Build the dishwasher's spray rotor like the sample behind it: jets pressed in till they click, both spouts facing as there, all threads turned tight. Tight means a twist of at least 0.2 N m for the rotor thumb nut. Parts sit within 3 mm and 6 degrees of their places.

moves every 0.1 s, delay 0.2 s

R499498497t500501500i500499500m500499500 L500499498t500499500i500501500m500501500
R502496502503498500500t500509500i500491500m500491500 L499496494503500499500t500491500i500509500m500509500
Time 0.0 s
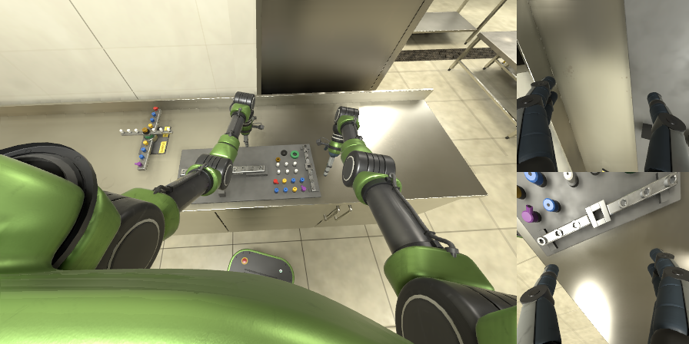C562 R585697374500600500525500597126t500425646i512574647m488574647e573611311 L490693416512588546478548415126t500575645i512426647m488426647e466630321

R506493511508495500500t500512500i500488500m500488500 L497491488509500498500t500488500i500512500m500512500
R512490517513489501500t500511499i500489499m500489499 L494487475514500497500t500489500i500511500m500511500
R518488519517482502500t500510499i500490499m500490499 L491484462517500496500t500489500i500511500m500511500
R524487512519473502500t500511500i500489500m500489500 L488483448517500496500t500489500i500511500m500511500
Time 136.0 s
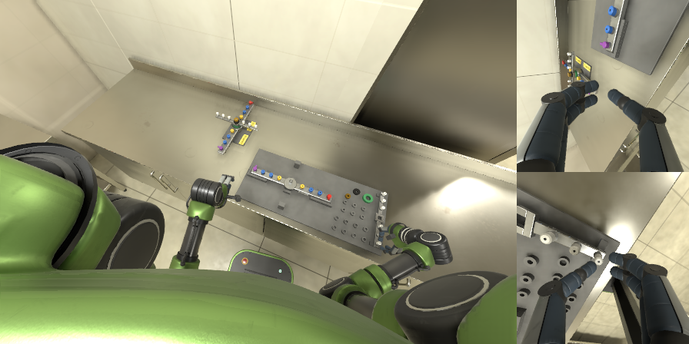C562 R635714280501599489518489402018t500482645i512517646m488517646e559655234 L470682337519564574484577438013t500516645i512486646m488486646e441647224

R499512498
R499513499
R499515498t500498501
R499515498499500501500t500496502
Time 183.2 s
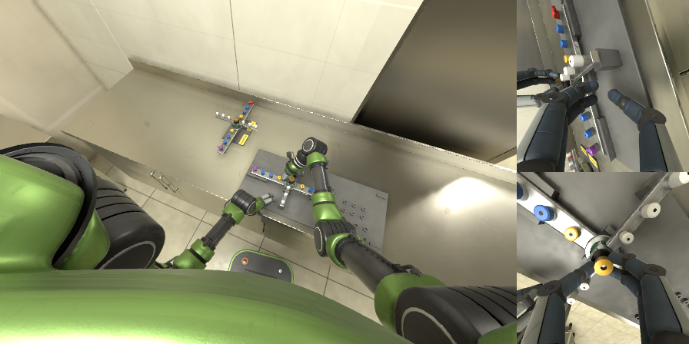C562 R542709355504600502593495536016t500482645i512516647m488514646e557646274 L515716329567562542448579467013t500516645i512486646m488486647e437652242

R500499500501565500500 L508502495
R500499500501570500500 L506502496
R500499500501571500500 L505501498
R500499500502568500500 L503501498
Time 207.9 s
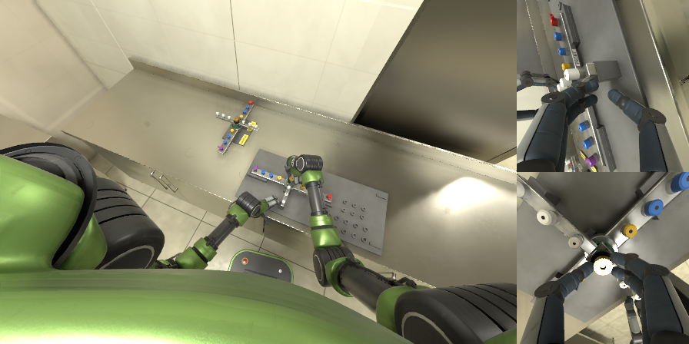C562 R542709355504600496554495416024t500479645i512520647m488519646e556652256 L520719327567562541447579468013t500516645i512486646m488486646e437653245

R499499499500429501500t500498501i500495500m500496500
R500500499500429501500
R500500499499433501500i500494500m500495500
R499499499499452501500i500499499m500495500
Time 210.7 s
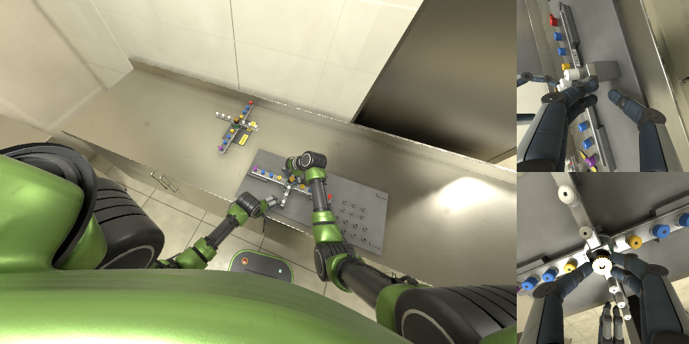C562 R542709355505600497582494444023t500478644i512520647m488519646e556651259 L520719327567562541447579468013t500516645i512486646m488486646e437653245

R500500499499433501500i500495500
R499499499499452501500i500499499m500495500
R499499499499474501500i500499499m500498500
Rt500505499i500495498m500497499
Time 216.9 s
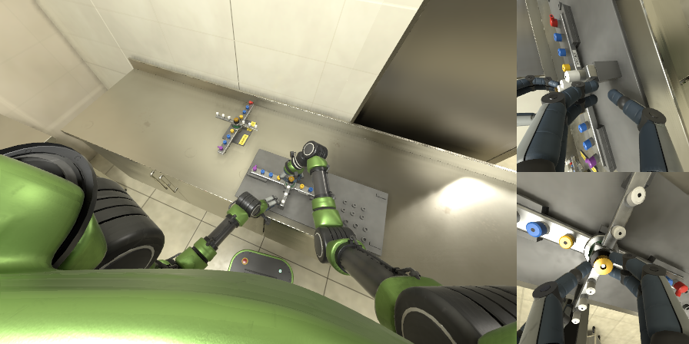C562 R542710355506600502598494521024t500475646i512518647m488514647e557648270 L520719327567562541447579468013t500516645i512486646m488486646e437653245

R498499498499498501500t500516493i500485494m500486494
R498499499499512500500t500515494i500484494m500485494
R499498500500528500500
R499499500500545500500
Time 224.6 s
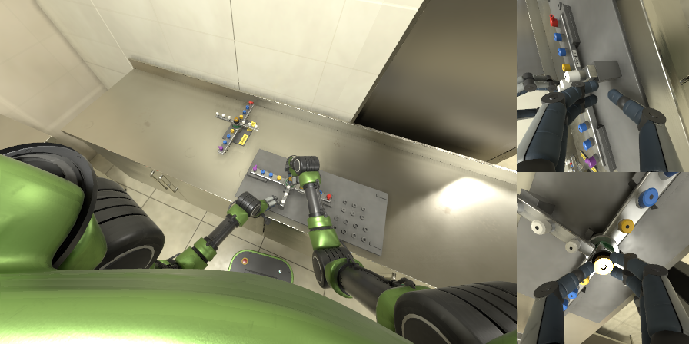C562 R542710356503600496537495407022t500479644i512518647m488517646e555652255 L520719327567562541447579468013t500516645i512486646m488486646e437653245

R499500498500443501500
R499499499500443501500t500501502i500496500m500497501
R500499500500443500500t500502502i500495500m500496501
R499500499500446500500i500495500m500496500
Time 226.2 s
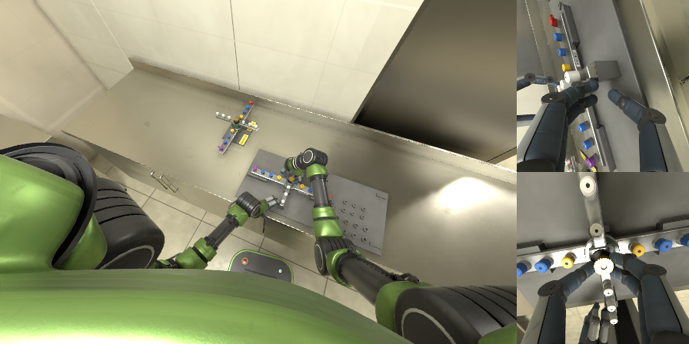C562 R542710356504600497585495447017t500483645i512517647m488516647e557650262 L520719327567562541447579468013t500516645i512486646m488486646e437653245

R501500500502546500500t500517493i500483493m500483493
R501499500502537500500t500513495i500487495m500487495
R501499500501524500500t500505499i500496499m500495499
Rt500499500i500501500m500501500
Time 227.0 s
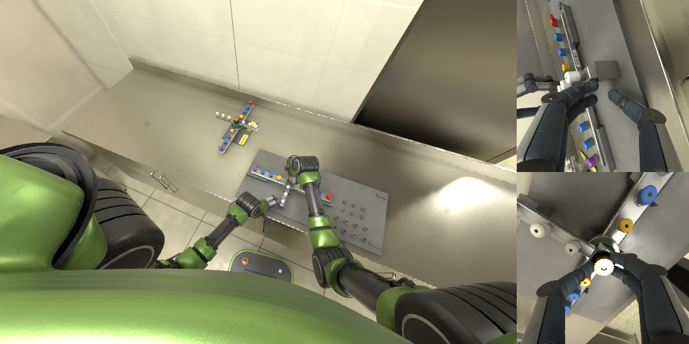C562 R542710356502600496528495404021t500480645i512519647m488518648e555652256 L520719327567562541447579468013t500516645i512485646m488486646e437653245

R499499498500451500500t500497500m500504499
R499499498500445500500t500499500i500500499m500502499
R499499499500443501500t500501500
R499499499500442501500t500503501i500494500m500495500
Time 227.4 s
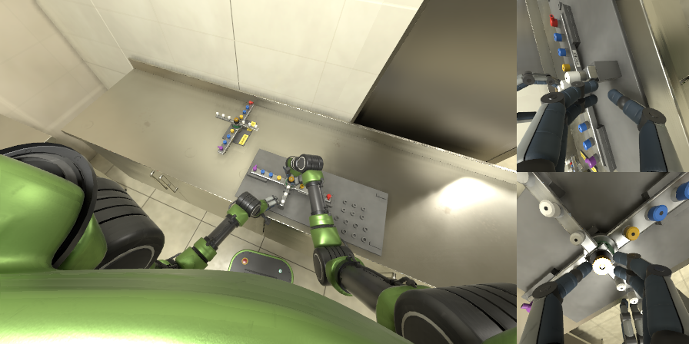C562 R542710355504600496556495417030t500476645i512523647m488522647e556652257 L520719327567562541447579468013t500516645i512485646m488486646e437653245

R500499500500442501500t500504500i500495500
R500500499500446501500t500505500i500495500m500495500
R500500499500461501500t500506500m500494500
Rt500505500i500499500m500494500
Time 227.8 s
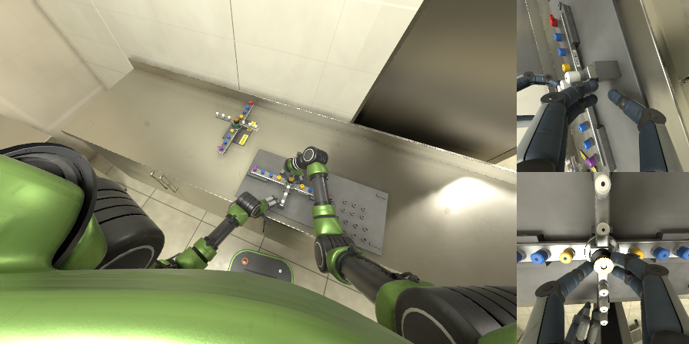C562 R542710355505600499597495476023t500479646i512519647m488519647e557650264 L520719327567562541447579468013t500516645i512485646m488486646e437653245

Rt500500499m500498500
R500500499500500500500t500507497i500493498m500494497
R500500499500511500500t500514494i500488496m500488495
R500500500500524500500t500519492i500483494m500484494
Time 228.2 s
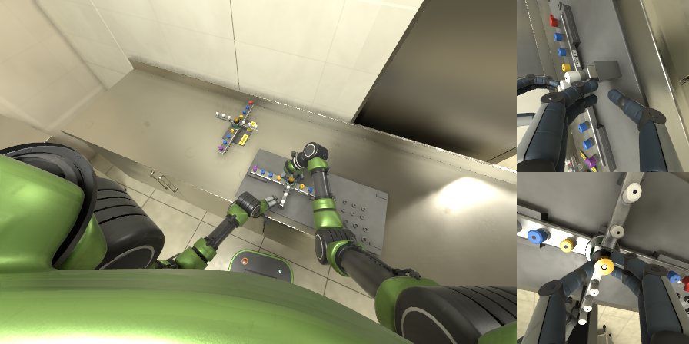C562 R542710355504600501600496502020t500481645i512519647m488517648e557648269 L520719326567562541447579468014t500516645i512485646m488486646e437653245

R499499500500537500500m500484493
R500499500500545500500
R500499499500552500500
R500500499500556500500m500483493
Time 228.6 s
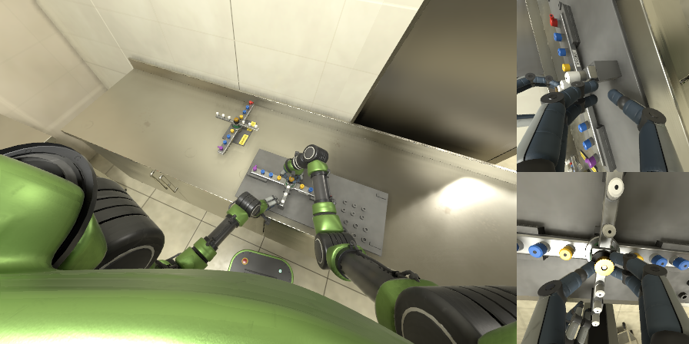C562 R542710356505600499597495475017t500483644i512518647m488517647e557649266 L520719326567562541447579468013t500516645i512485646m488486646e437653244

R501500500501556500500
R501500501502553500500
R503499502502546500500i500483493m500486495
R503499501502538500500i500481492m500494498
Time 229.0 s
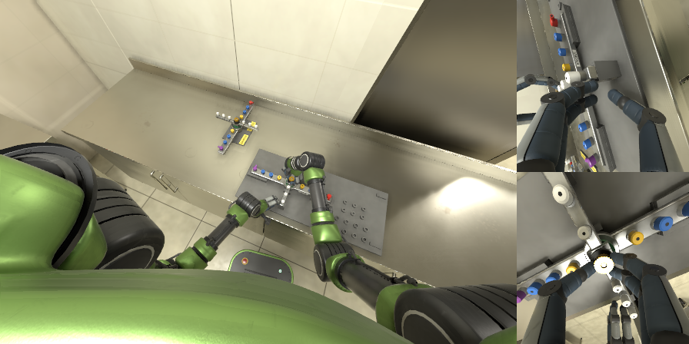C562 R542710356504600495564494424016t500483644i512518647m488514646e556651259 L520719327567561541447579468013t500516645i512485646m488486646e437653245

R503499501501525500500
R502499500501513500500
Ri500482493m500492497
Ri500481492m500491497
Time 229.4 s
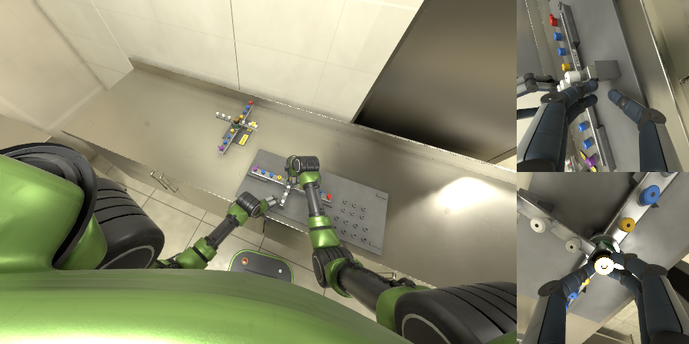C562 R542710356502600496530495405015t500484644i512519648m488513646e555652256 L520719327567562541447579468014t500516645i512485646m488486646e437653245

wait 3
Rt500508497i500490496m500496498
Rt500500499i500499500m500499500
Rt500499500i500502500m500501500 Li500500501
R502498499500496500500t500497500i500503500m500503500
R501499498500478500500t500497500i500504500m500504500
R501499497500456500500t500497500i500504500m500504500
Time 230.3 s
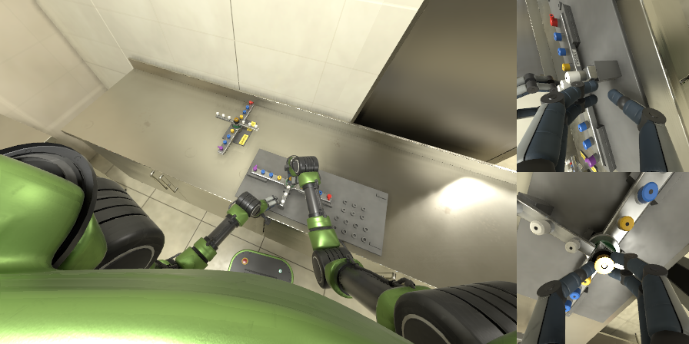C562 R542710356502600496527496404017t500482644i512520648m488514646e555652255 L520719327567562541447579468014t500516645i512485646m488486646e437653245

R501499497500438500500t500498500m500503500
R500499497500430500500
R499498498500427501500 Li500499500
R499498499500426501500
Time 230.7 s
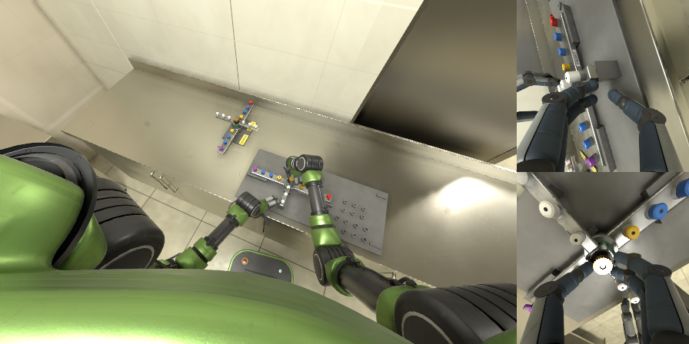C562 R542710355504600496561495421025t500478645i512524648m488518646e556652257 L520719327567562541447579468013t500516645i512485647m488486646e437653245

R499499499499426501500
R500500499499428501500i500499499m500503500
R499500499499447501500t500499500
Rt500499501i500499499m500503501
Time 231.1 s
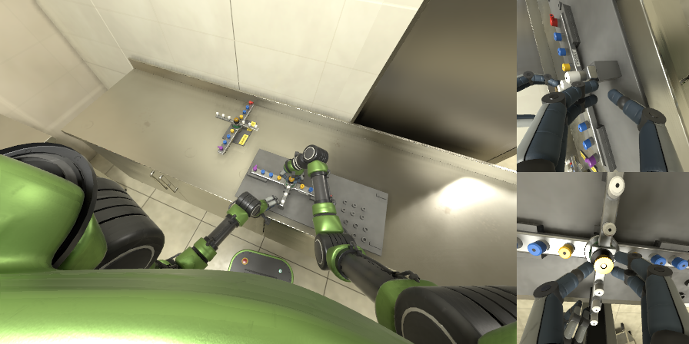C562 R542710355506600500600494493026t500478644i512525648m488519646e557649267 L520719327567562541447579468013t500516645i512485647m488486646e437653245

R500499499499489500500i500499500
Rt500499501i500499500
Li500499499
R500499499
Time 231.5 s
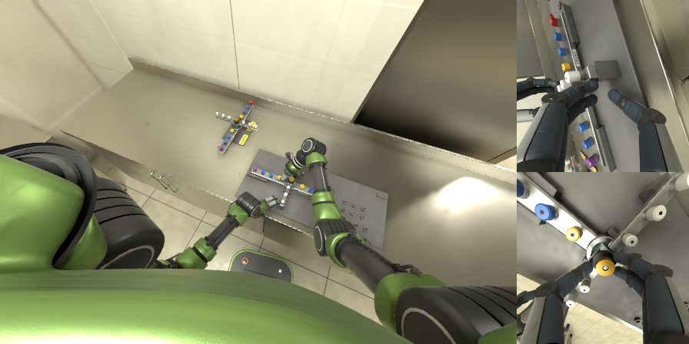C562 R542710355504600502592495538028t500477645i512523647m488522646e557645274 L520719326567562541447579468013t500516645i512485647m488486646e437653244

hold
hold
Rt500505500i500495500m500494500
R501499499 Li500499501
Rt500505500i500495500m500494500 Li500500501
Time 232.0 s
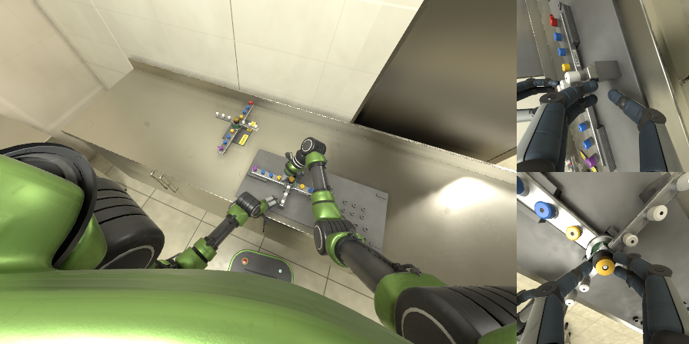C562 R542710355504600502592495539029t500477646i512523647m488522647e557645275 L520719326567562541447579468014t500516645i512485646m488486646e437653245

Rt500505500m500499500
Rt500505500i500500499
R500499499501502501500t500508496i500493497m500492497
R500499499501512501500t500516492i500486495m500485494
R500499499500524500500t500522488i500480492m500479491
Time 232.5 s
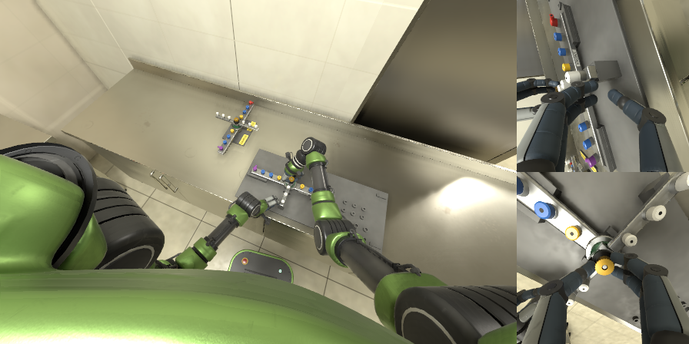C562 R542710355504600502592495539019t500483646i512519647m488518647e557645275 L520719326567562541447579468014t500516645i512485647m488486646e437653245

R500499499500533500500t500521490i500482494
R500499499500536500500m500482493
R500499499501537500500i500483493
R500499498501537500500
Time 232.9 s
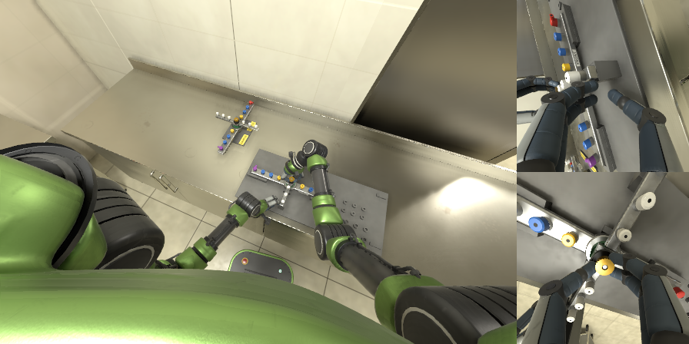C562 R542710355505600501599495514015t500484644i512517646m488515646e557647272 L520719326567562541447579468013t500516645i512485647m488486646e437653244

R500499498501538501500
R500499498500538501500
R499499498500538501500
R499499498500538500500i500486494m500480492
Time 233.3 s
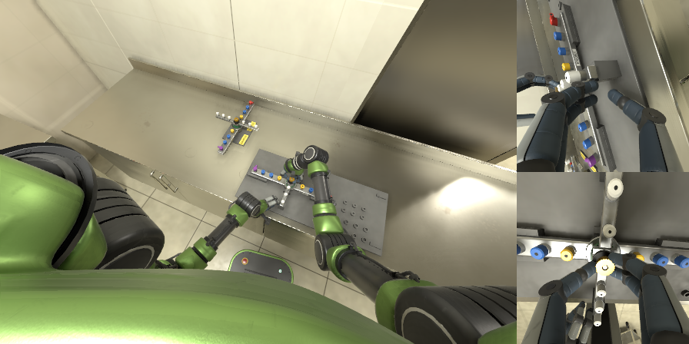C562 R542710355505600499596495473015t500484644i512516646m488517646e557649265 L520719326567562541447579468013t500516645i512485647m488486646e437653244

R498500497500538500500
R498500497500538500500
R497500496500538500500i500490496m500476490
R496500496500536500500
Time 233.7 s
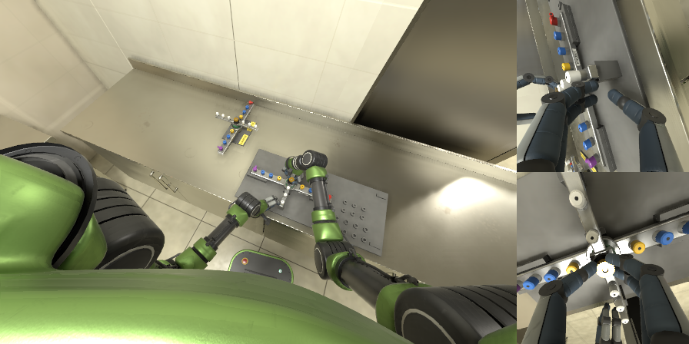C562 R542710356504600498579496439014t500485644i512512645m488519647e556651259 L519719326567562541447579468013t500516645i512486646m488486646e436653244

R496500496501526500500i500492497
Li500498500
R495500496
hold
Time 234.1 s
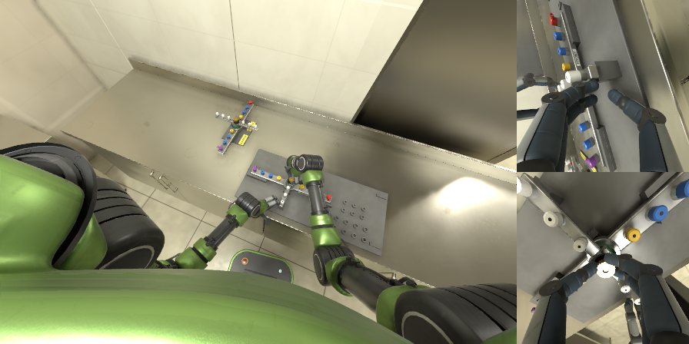C562 R542710356503600497548496412012t500485644i512510645m488520647e555652256 L519719326567562541447579468013t500516645i512486646m488486646e436653244

Ri500495497m500474489 Li500498501
hold
hold
R495500496499506501500 Li500497501
R495500496499511501500
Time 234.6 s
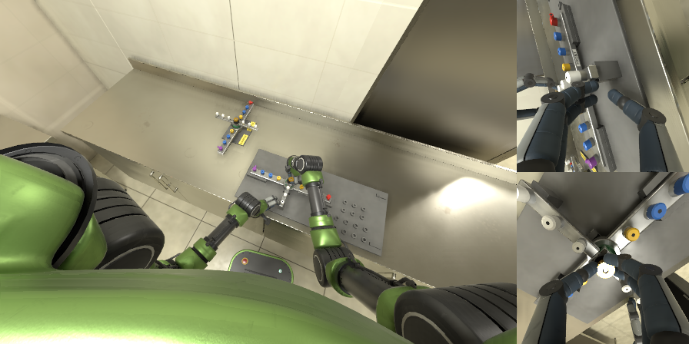C562 R542710356503600497546496411012t500485644i512510644m488520647e555652255 L519719326567562541447579468013t500516645i512486646m488486646e436653244

R495500496499514501500
R495500496500514500500i500496499
R495500496500510500500
Li500497501
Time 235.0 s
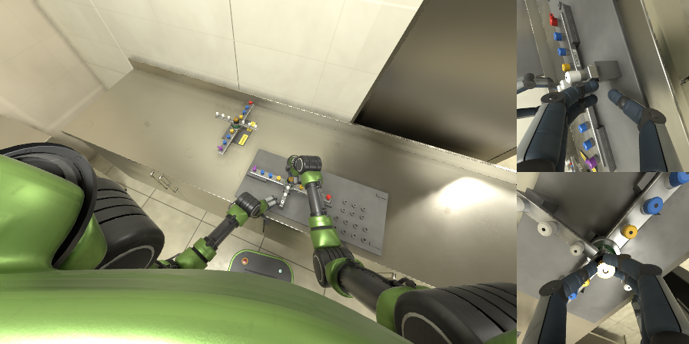C562 R542710356501600496536496407011t500486644i512509644m488520647e555652255 L519719326567562541447579468013t500516645i512486646m488486646e436653244

Ri500499499m500473488
Li500497502
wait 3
Rt500510496i500499500m500486495 Li500496501
R494499496t500501500i500501500m500499500
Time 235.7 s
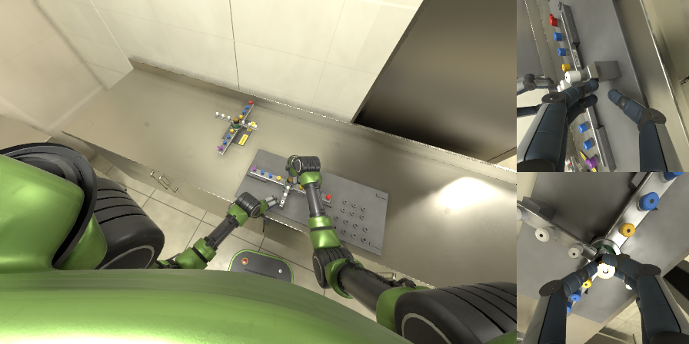C562 R542710356501600497530496405011t500486644i512508644m488520647e554652255 L519719326567562541447579468013t500516645i512485647m488486646e436653244

Rt500498500i500502500m500501500
R494499496500497500500t500497500i500503500m500502500
R494499496499478500500t500497500i500504500m500503500
R494499496499457500500t500497500i500505500m500503500 Li500497500
R494499496499439500500i500506501m500502500
R495500497500433500500t500498500i500504500m500500499
R496500498500448501500
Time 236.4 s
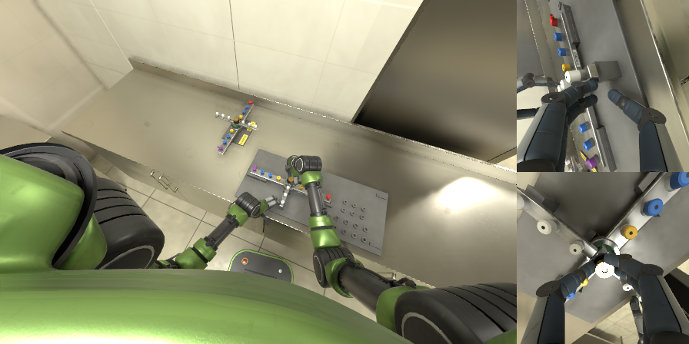C562 R542710356503600496547496412020t500481644i512511644m488524648e555652256 L519719326567562541447579468014t500516645i512484647m488486646e436653244

R497499499500470501500 Li500501500
R499499499500489501500t500501499i500498499 Li500502499
Rt500501500i500496499
Rt500501500m500500501
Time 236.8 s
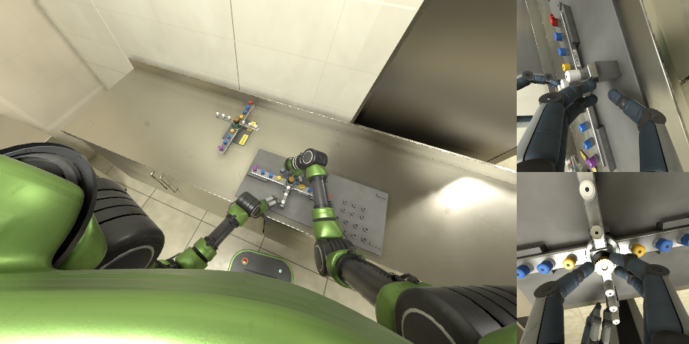C562 R541710356504600498589495455025t500479644i512518645m488524647e557650262 L520719326567562541447579468015t500516645i512482647m488486646e437653245

Ri500495498 Li500501500
Ri500494498
Ri500494498
Ri500493498
Ri500493498
Ri500493498
Ri500492498
